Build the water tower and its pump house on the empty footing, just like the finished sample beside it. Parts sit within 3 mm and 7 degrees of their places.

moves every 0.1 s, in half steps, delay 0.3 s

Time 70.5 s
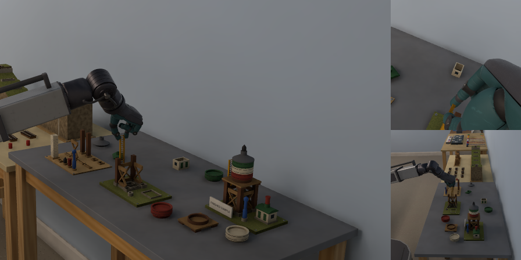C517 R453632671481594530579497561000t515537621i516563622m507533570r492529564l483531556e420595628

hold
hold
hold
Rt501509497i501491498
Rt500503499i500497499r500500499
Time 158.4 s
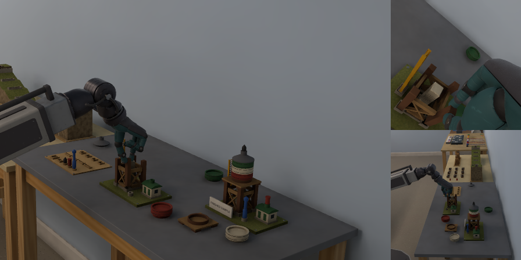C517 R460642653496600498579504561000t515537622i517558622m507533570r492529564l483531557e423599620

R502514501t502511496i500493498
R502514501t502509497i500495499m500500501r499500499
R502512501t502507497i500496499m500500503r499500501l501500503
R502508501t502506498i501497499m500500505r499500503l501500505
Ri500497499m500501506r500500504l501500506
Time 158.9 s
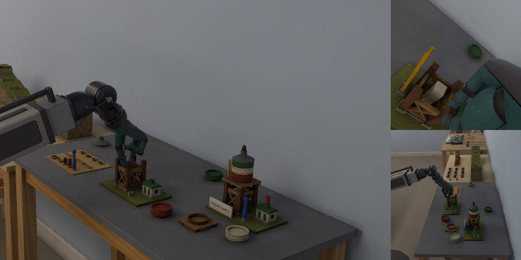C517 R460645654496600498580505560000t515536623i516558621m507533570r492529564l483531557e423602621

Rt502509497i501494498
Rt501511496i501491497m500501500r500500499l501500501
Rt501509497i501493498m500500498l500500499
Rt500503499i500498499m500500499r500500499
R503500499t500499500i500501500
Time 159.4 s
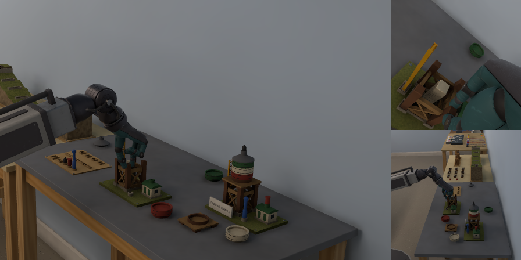C517 R460646654496600498580505560000t516536622i516559622m507533577r492529569l483531562e423602621

Rr500500501l500500501
Rt501498500i500501500
hold
Rt500496500i499503501
Rt500494500i499506501m500501503r500500502l500501502
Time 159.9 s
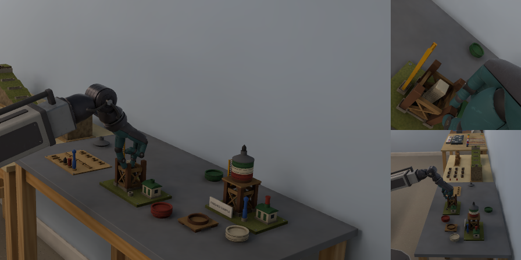C517 R460646654496600498580505560000t515534622i516560621m507534576r492529569l482530561e423602621

Rt500493500i499508501r499501503l501500504
Rt500495500m500501503r499502506l501500505
Rm500501503r499502506l500500505
Rm500501503r500501503
Rm500501503r500500502l500501503
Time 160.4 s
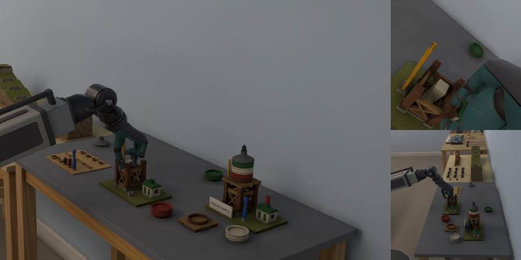C517 R460646654496600498580505560009t515527622i515568623m507535579r492530573l483530565e423602621

Rm500501503
Rm500501503r500500501l500501502
hold
Rm500500502
Rl500501501
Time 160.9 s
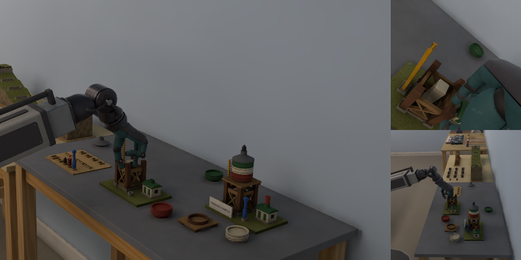C517 R460646654496600498580505560012t515526622i515569623m507536584r491531578l482531569e423602621

Rm499500502
R502498501t500498500i500502500
R502488501
R500472500t500498500m500500501
R500444500
R497422505
R476422524500494500500
R453438543500490500500
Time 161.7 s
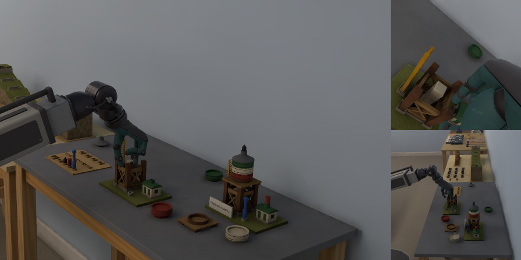C517 R460642654496600498580505560014t515524622i515571623m506536587r491531578l482532570e423597621

R435464556501488498500
R428486564501486498500
R425504567501486498500
R425514567503486499500
R426522565503486499500
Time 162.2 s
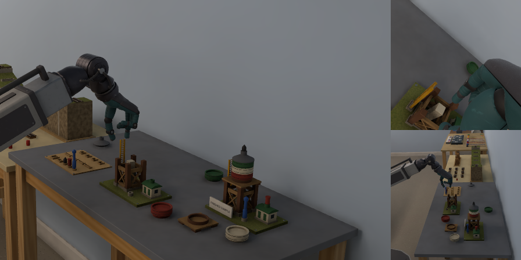C517 R449626663497600498576503565015t515524622i515571623m506536587r491531578l482532570e413586629

R427528563503484499500
R427534561503486499500
R430540561503486499500
R435548556503488499500
R443556549502490501500
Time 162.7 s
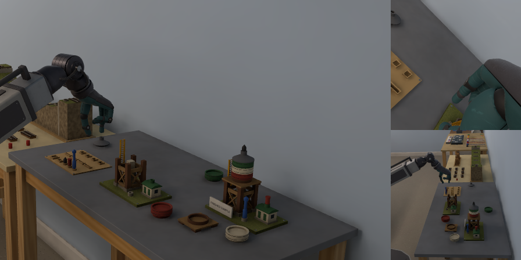C517 R428631681500600499566501575015t515524622i515571623m506536587r491531578l482532570e398592640

R463552533502492501500
R482544518
R495526506
hold
hold
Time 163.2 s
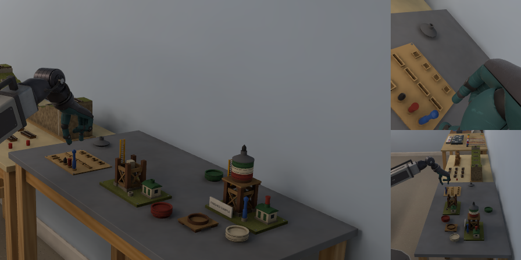C517 R414644693501600500559500581015t515524622i515571623m506536587r491531578l482532570e389602647

R503500499
R503502499t500503500
R503508499t500506500i500497500
R503516499t500509500i500494500
R503520499t500511500i501491499
R503520499t500505500i501490499
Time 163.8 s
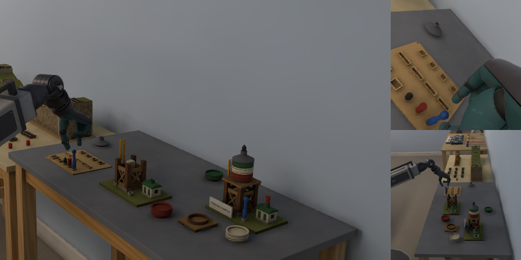C517 R413646693501600500559500581013t515525622i515571623m506536587r491531578l482532570e388604647

R503516499t500504500
R503512499t500501499i500503501
Rt501507497i500501500m500499497r500499497l501500499
Ri500499500m500498496r500499496l502499496
Rt500507499i500495499m500498496r500499496
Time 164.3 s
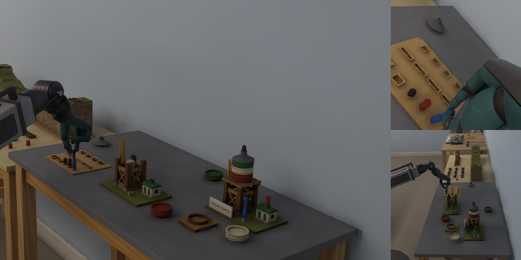C517 R413651693500600500559500581000t515534623i516560622m506536587r491531578l482532570e388607647

Rt499504500m501498496r500499496l501499496
Rm501498496r500499496l501500497
Rt500504499i501495499m500499496r500499496
Rt501505498r500499496l501500498
Rt501506498m500499497r500500497
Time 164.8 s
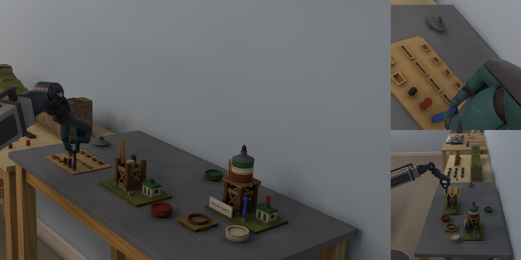C517 R413651693501600500559500581000t515538622i516562622m506534582r492530574l483531565e388608647

Rm500500497r500500497
Ri500494499
R503498499t500506498m500500497r500500497
R503486499i501493499l500500499
R505468498
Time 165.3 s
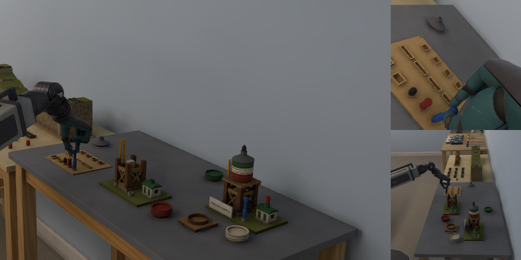C517 R413651693501600500559500581000t515539622i516562622m506533578r492529570l483531562e388608647

R515444488t501507498m500499499r500500497
R530426473m500499498
R545422456t501508497r499500497l501500499
R557428446t501509496i501493498m500500498
R566440438t501510496i501492498m500500498r500500497l501500498
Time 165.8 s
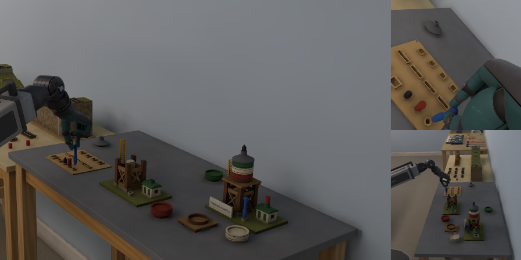C517 R414645692501600500559499581000t515538622i516561622m506533575r492529568l483531561e389602646

R571450433t501510496i501490497m500500497r500500497
R574458432r500500497
R574464431l501500499
R576476427m500500499
R579484426
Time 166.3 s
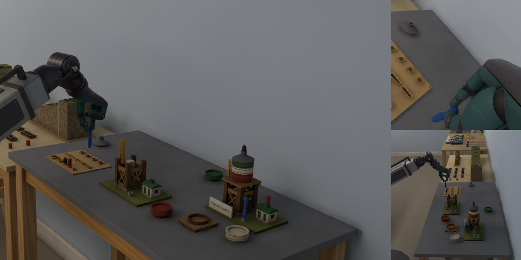C517 R431626676500600500559499581000t515539621i516562622m507533572r492529565l483531558e405586632

R579498426
R577514425
R572538431
R561558444
R542582463
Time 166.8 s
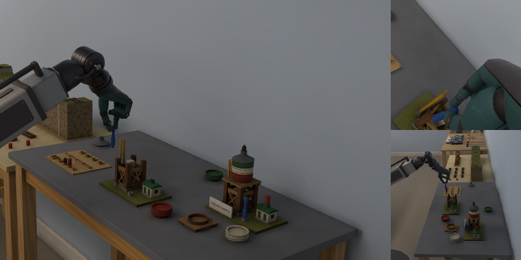C517 R451621656500600500559500581000t515539621i516562622m507533571r492529564l483531557e421584616

R524592479
R508580493
R503558499500500500500
R500532500
hold
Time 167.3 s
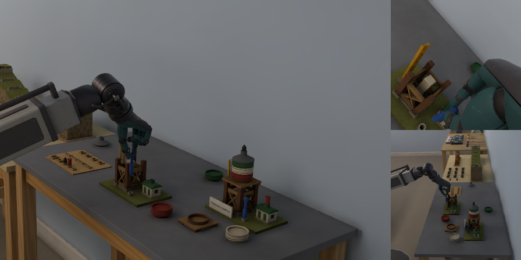C517 R463640645500600500559500581000t515539621i516562622m507533571r492529564l483531557e428600609

hold
hold
R500504504495500497500
R497508505492500494500
R498512504
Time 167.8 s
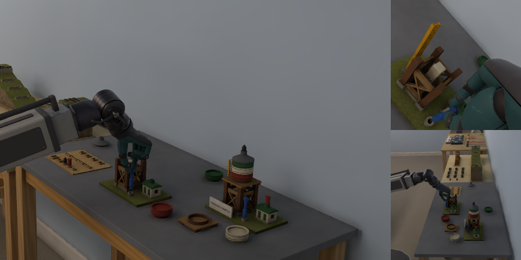C517 R462646645500600500559500581000t515539621i516562622m507533571r492529564l483531557e428603608

R499512502
R500514500
R502514501
R502512501
R502510501
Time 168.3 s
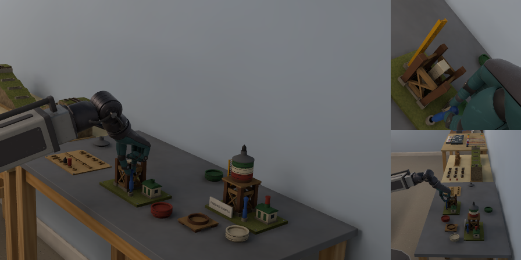C517 R462648645503600497559501581000t515539621i516562622m507533571r492529564l483531557e426605610

R502508501t502510496i501490498
hold
hold
hold
Rt502508497i501493498
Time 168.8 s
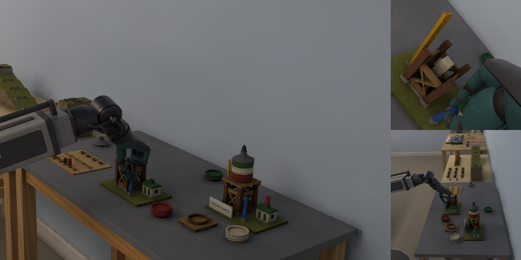C517 R462651645503600497559501581000t515540621i516562622m507533571r492529564l483531557e426607610

Rt500503499i500498500l501500500
R500500500t499500500i500501500r500500499l500500499
Rt500499500r500500501l500500501
Ri500501500r500500501l500500501
Ri500501500r499500500
Rt500498499i499503500r500500499
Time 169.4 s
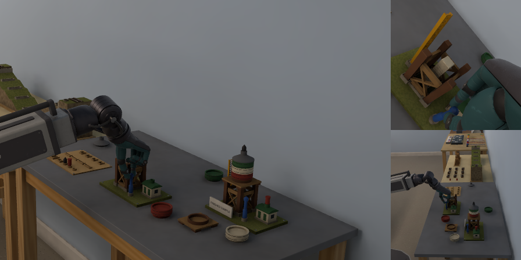C517 R462651645503600497559501581000t515537622i516563622m507533570r492529565l483530557e426607610

Rt500491500i499507501m500500504r500500503l500500503
Rt500489500i499508500m500501505r500501507l501499505
Ri500504500m500502511r499501505l500501508
Rm500502507r499500503l500501505
Rm500503505r500501503l500501503
Rm500501503r500501503l500501502
